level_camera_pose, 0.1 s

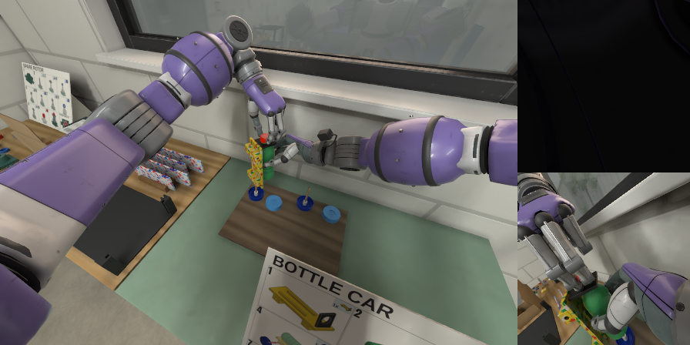R 23 356 416, -86 50 -8, -8 2 100, 41, tips 16 19 124, 21 74 125, 4 75 125, -12 71 122. L 19 282 417, 6 100 -1, -71 5 70, 22, tips 14 -27 124, 24 -63 125, 6 -64 125, -10 -43 55. Base. Camera 565, 0 71 71, 100 0 0
R506589354414550492492502600041t500500500i500500500m500500500r500500500 L505570354506600499429505570022t500500500i500500500m500500500r500500500 B500500500

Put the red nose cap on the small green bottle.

R506589354414550490490503599026t503537487i499481495m500487496r500494499 L505570355505600499435504576007t504475491i498515495m500512495r500501500
